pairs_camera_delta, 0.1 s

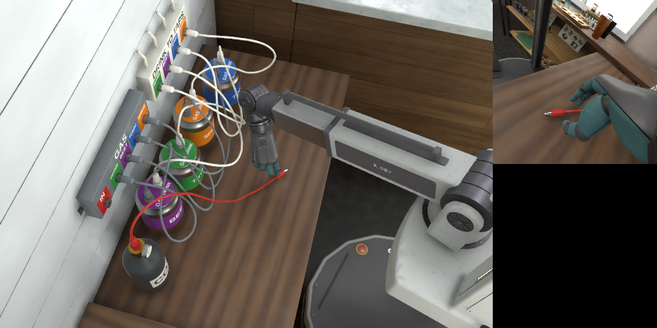R 84 2 1526, 18 46 87, 9 87 -48, 40, tips 15 20 122, 23 75 123, 6 75 123, -8 31 78, -18 32 70. Base. Camera 2155, 0 -49 -87

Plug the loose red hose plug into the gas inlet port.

position x=+0 y=+2 z=+2 thumb thumb_x=+0 thumb_y=+0 thumb_z=+0 index index_x=+0 index_y=-1 index_z=+0 ring ring_x=+0 ring_y=+0 ring_z=-1 little little_x=+0 little_y=+0 little_z=+0 | base forward=+0 left=+0 turn_left=+0.0
